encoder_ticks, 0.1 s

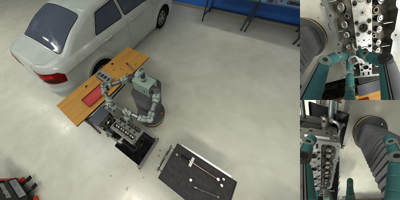R joints 97 36 -85 102 145 -118 -58, 465 -145 1025, -12 7 -99, -96 25 14, 142, tips 0 -82 147, 71 41 147, -71 41 147. L joints 84 23 -72 103 126 -132 -35, 516 78 1001, 17 0 -98, 92 34 16, 14, tips 0 23 146, 9 -5 145, -9 -6 145. Torso joints 361. Base. Camera 747 730 2515, -36 -34 -87, -57 82 -9
3147,2456,1076,3209,3692,710,1390,142,0,-82,147,71,41,147,-71,41,147,3000,2305,1234,3217,3478,542,1645,14,0,23,146,9,-5,145,-9,-6,145,361,0,0,2048

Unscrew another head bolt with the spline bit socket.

3146,2456,1077,3209,3691,711,1390,142,0,-83,147,70,40,147,-71,41,147,3000,2306,1233,3217,3477,542,1644,28,0,-10,125,-20,18,116,23,19,112,361,0,0,2048
